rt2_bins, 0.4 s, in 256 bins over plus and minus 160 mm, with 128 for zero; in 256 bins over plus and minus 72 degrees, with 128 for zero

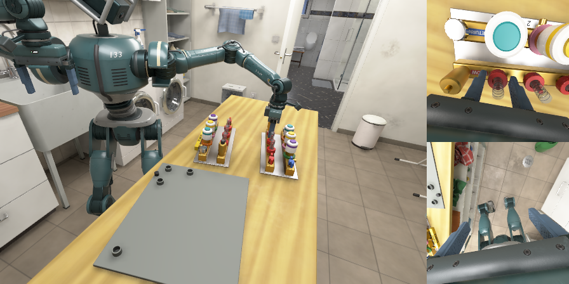R 347 -63 1152, 0 0 -100, 0 -100 0, 110. L 184 692 924, 0 0 -100, 91 -41 0, 43. Base. Camera 1007 332 1383, -84 11 -52, 9 99 6

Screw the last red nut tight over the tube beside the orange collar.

0 128 128 128 128 128 128 0 128 128 128 128 128 209 156 128 128 128
